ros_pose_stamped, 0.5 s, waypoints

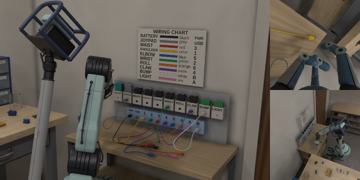R 362 319 90, -3 52 -85, -4 85 52, 38, tips 0 29 102, 23 13 146, -23 13 147. Base. Camera -942 -800 652, 83 51 -22, 53 -85 1
pose: {position: {x: 0.3618, y: 0.3191, z: 0.0896}, orientation: {x: 0.024, y: -0.963, z: -0.269, w: 0.010}}
gripper: {position: 0.0384}
thumb: {thumb_x: 0.0000, thumb_y: 0.0287, thumb_z: 0.1020}
index: {index_x: 0.0228, index_y: 0.0131, index_z: 0.1464}
middle: {middle_x: -0.0231, middle_y: 0.0134, middle_z: 0.1466}
base: {forward: 0.0000, left: 0.0000, turn_left: 0.000}

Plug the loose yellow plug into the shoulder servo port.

pose: {position: {x: 0.3549, y: 0.3304, z: 0.0611}, orientation: {x: 0.066, y: -0.960, z: -0.270, w: 0.021}}
thumb: {thumb_x: 0.0000, thumb_y: 0.0281, thumb_z: 0.1016}
index: {index_x: 0.0229, index_y: 0.0131, index_z: 0.1464}
middle: {middle_x: -0.0231, middle_y: 0.0135, middle_z: 0.1465}
base: {forward: 0.0000, left: -0.0002, turn_left: 0.000}
